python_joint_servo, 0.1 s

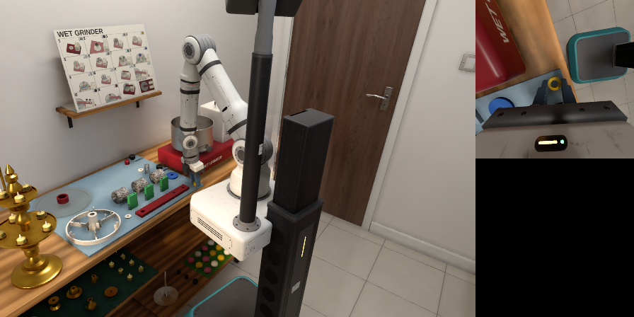R joints -6 37 140 -64 11 163, 382 -5 804, -1 -18 -98, -100 6 0, 25. Torso joints 522. Base. Camera -656 809 1611, 62 -64 -46, -69 -72 6
arm.servo_j([-0.107, 0.640, 2.446, -1.117, 0.197, 2.853])
arm.gripper.move(0.025)
torso.move(0.522)
base.move(0.000, 0.000, 0.000)

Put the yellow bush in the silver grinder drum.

arm.servo_j([-0.105, 0.646, 2.441, -1.124, 0.197, 2.858])
arm.gripper.move(0.000)
